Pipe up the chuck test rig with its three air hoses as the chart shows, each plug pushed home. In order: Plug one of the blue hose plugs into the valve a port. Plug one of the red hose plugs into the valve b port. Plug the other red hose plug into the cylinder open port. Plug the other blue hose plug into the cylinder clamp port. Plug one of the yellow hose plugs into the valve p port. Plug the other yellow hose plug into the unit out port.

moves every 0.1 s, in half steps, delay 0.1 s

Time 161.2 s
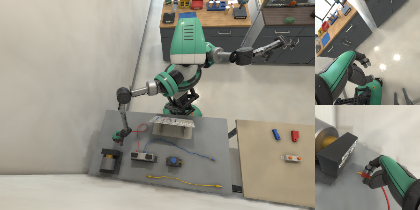C564 R371824316486597479402489517010t515533625i523559625m506557625r490543556l478542551e414713371 L689755463494595470482469407029t515475625i524431626m507431626r490460566l479461559e611689417

hold
hold
hold
hold
hold
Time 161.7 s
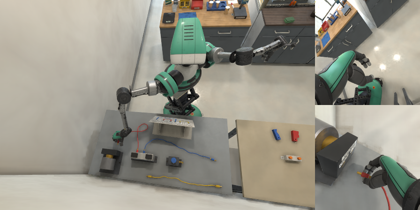C564 R371824316486597479402489517010t515533625i523559625m506557625r490543556l478542551e414713371 L689755463494595470482469407029t515475625i524431626m507431626r490460566l479461559e611689417

hold
hold
hold
hold
hold
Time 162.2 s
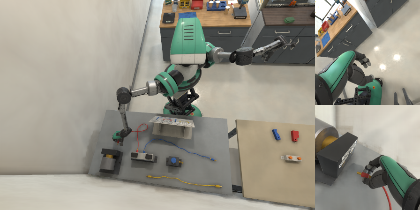C564 R371824316486597479402489517010t514533625i523559625m506557625r490543556l478542551e414713371 L689755463494595470482469407029t515475625i524431626m507431626r490460566l479461559e611689417

hold
hold
hold
hold
hold
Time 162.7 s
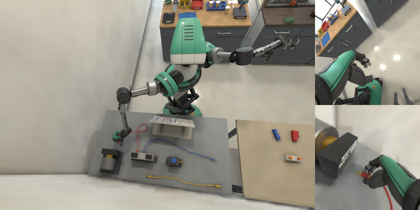C564 R371824316486597479402489517010t514533625i523559625m506557625r490543556l478542551e414713371 L689755463494595470482469407029t515475625i524431626m507431626r490460566l479461559e611689417

hold
hold
hold
hold
hold
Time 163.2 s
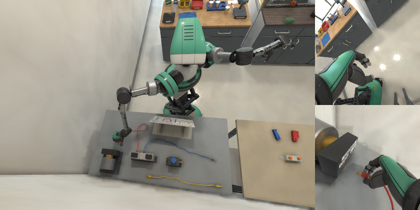C564 R371824316486597479402489517009t514534625i523559625m506556625r490543556l478542551e414713371 L689755463494595470482469407029t515475625i524431626m507431626r490460566l479461559e611689417

hold
hold
hold
hold
hold
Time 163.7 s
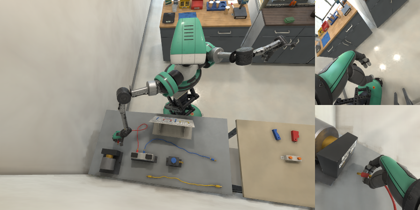C564 R371824316486597479402489517009t514534625i523559625m506556625r490543556l478542551e414713371 L689755463494595470482469407029t515475625i524431626m507431626r490460566l479461559e611689417

hold
hold
hold
hold
Rt503509497m501500500
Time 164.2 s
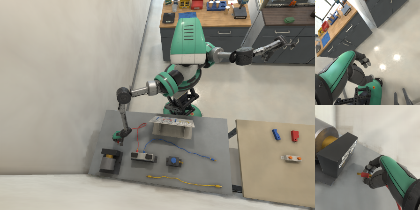C564 R371824316486597479402489517008t514534624i523559625m506556624r490543556l478542551e414713371 L689755463494595470482469407029t515475625i524431626m507431626r490460566l479461559e611689417

Rt502507498i499494498m500501501
Rt502505499m500499500l500500501
Rt502504499i500495499r500500501
Rr500500502l501499502
Rr500499502l501499502
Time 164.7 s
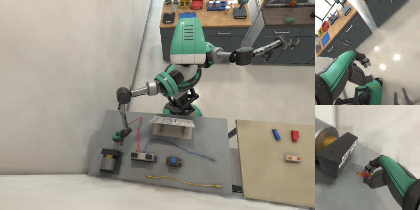C564 R371824316486597479402489517008t515535624i524559626m506555624r490543557l478542551e414713371 L689755463494595470482469407029t515475625i524431626m507431626r490460566l479461559e611689417

Rr500499502
hold
hold
hold
R500500498496500500500
R500500494490500498500
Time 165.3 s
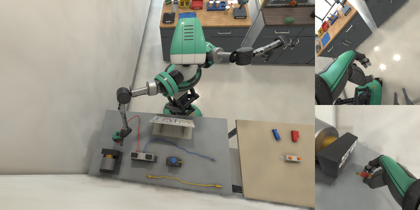C564 R371824316486597479402489517007t515534624i524559626m506555624r490541559l479541553e414713371 L689755463494595470482469407029t515475625i524431626m507431626r490460566l479461559e611689417

R500498490482500499500
R497498486474502499500
R497498484470502497500e489516531
R497498484468504497500e484530545
R497500482468504497500e483544557
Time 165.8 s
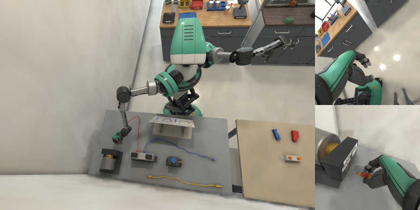C564 R370824312486592463402494520007t515534624i524559626m506555624r490541559l479541553e412715375 L689755463494595470482469407029t515475625i524431626m507431626r490460566l479461559e611689417

R497500484470504499500e485554563
R499500488478502501500t500506499e490550552
R502500492484502501500e496534536
Re499516516
Rm500499500
